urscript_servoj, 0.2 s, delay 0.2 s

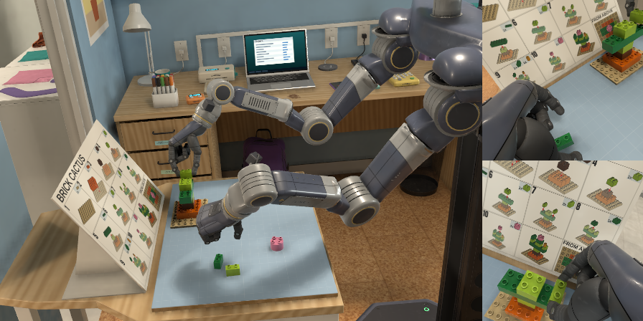R joints -6 54 -3 60 15 -74 18, 688 -49 956, -1 38 -92, 100 0 -1, 16, tips 15 25 124, 15 66 125, 7 45 63, -10 43 56, -22 42 51. L joints -4 44 32 78 16 -97 -26, 590 213 922, -9 -36 -93, -97 24 0, 36, tips 15 -11 124, 15 -82 126, 6 -43 74, -10 -40 66, -22 -39 60. Torso joints 570. Base. Camera 518 1197 1606, 1 -89 -45, -100 3 -8
servoj([-0.1126, 0.9499, -0.0514, 1.0554, 0.2586, -1.2965, 0.3187]) # right
rq_move(213) # right
set_thumb([0.015, 0.025, 0.124]) # right
set_index([0.015, 0.066, 0.125]) # right
set_middle([0.007, 0.045, 0.063]) # right
set_ring([-0.010, 0.043, 0.056]) # right
set_little([-0.022, 0.042, 0.051]) # right
servoj([-0.0693, 0.7764, 0.5579, 1.3571, 0.2741, -1.6924, -0.4542]) # left
rq_move(159) # left
set_thumb([0.015, -0.011, 0.124]) # left
set_index([0.015, -0.082, 0.126]) # left
set_middle([0.006, -0.043, 0.074]) # left
set_ring([-0.010, -0.040, 0.066]) # left
set_little([-0.022, -0.039, 0.060]) # left
set_torso([0.570])
set_base([0.000, 0.000, 0.0000])

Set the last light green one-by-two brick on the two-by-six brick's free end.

servoj([-0.1125, 0.9502, -0.0514, 1.0545, 0.2587, -1.2961, 0.3185]) # right
rq_move(254) # right
set_thumb([0.016, 0.036, 0.122]) # right
set_index([0.017, 0.055, 0.122]) # right
set_little([-0.021, 0.042, 0.050]) # right
servoj([-0.0375, 0.6873, 0.6954, 1.4166, 0.3546, -1.6589, -0.3451]) # left
set_ring([-0.010, -0.040, 0.065]) # left
set_little([-0.021, -0.039, 0.060]) # left
set_base([0.000, 0.000, 0.0001])
